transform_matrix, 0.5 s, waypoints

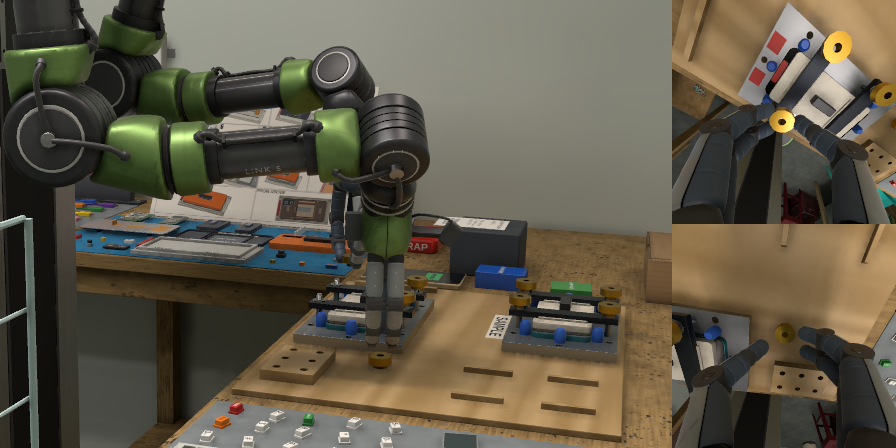R 421 -57 54, 0 0 -100, 25 -97 0, 33, tips 0 -26 145, 12 24 147, -12 25 147. L 336 143 91, 1 1 -100, 49 -87 0, 19, tips 0 18 145, 12 -19 147, -12 -17 147. Base. Camera 669 -1224 411, -25 95 -20, 97 26 3
right matrix: 0.968 0.249 -0.005 0.421 0.249 -0.968 -0.001 -0.057 -0.005 0.000 -1.000 0.054; gripper: 0.033; thumb: 0.000 -0.026 0.145; index: 0.012 0.024 0.147; middle: -0.012 0.025 0.147
left matrix: 0.869 0.495 0.005 0.336 0.495 -0.869 0.005 0.143 0.007 -0.002 -1.000 0.091; gripper: 0.019; thumb: 0.000 0.018 0.145; index: 0.012 -0.019 0.147; middle: -0.012 -0.017 0.147
base: 0.000 0.000 0.000

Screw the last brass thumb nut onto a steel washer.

right matrix: 0.968 0.249 -0.005 0.422 0.249 -0.968 -0.001 -0.057 -0.005 0.000 -1.000 0.054
left matrix: 0.869 0.494 0.002 0.316 0.494 -0.869 0.003 0.139 0.003 -0.002 -1.000 0.079; gripper: 0.004; thumb: 0.000 0.010 0.143; index: 0.012 -0.011 0.145; middle: -0.012 -0.010 0.145
